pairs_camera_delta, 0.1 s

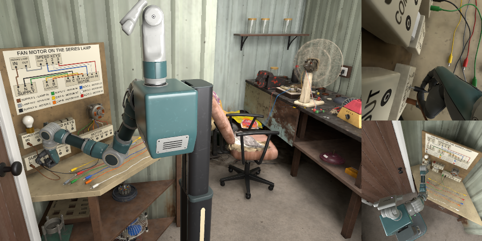R -696 225 1278, -72 69 5, 48 45 75, 1, tips 17 34 107, 19 55 109, 7 45 63, -10 43 56, -22 42 51. Base. Camera 1520, 0 -94 -35

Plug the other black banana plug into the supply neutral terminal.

position x=-2 y=-2 z=+1 grip=-1 thumb thumb_x=+2 thumb_y=+11 thumb_z=-5 index index_x=+2 index_y=-11 index_z=-6 middle middle_x=+0 middle_y=+0 middle_z=-1 ring ring_x=+0 ring_y=+0 ring_z=-1 little little_x=+0 little_y=+0 little_z=+0 | base forward=+0 left=+0 turn_left=+0.0
